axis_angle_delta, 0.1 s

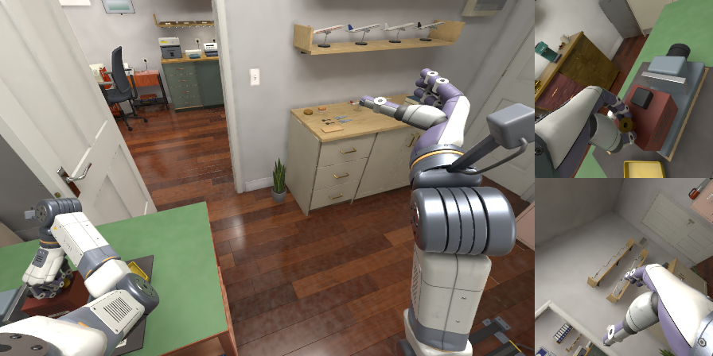R 539 -67 665, 73 66 17, 63 -75 20, 96, tips 15 -12 123, 21 106 124, 4 106 125, -13 107 122, -28 104 102. L 235 669 157, 1 0 -100, 100 0 1, 21, tips 16 -25 125, 24 -60 125, 7 -62 126, -10 -43 56, -22 -42 51. Base. Camera 130 26 779, 74 23 -63, 30 -96 0

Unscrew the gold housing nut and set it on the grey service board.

right position: 0.2 -0.1 0.0; rotation: 0.60 0.71 0.36 0.1
left position: 0.3 -0.2 0.2; rotation: -0.64 0.13 -0.76 0.5; gripper: 0.6; thumb: -0.1 -0.8 -0.2; index: -0.1 0.3 -0.1; middle: -0.1 0.6 -0.2; ring: 0.0 0.0 0.0; little: 0.1 0.1 0.1
base: 0.0 0.0 0.0
